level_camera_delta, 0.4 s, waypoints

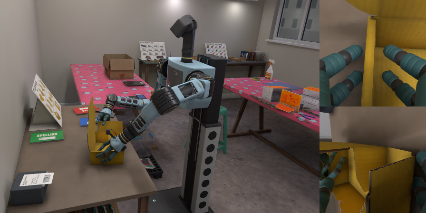R -310 658 1389, -15 53 -84, -10 84 54, 102, tips 18 -59 131, 19 59 131, -19 59 132, -19 -59 131. L -248 682 1120, -74 66 -13, -17 0 98, 23, tips 19 20 131, 19 -20 131, -19 -20 131, -19 20 131. Base. Camera 729, 2 34 94, 100 -6 0

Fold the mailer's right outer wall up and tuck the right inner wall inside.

R516498493500507500510t500494500i500506500m500507500r500494500 L500511495496505503501t500500500i500500500m500500500r500499499 B500500500
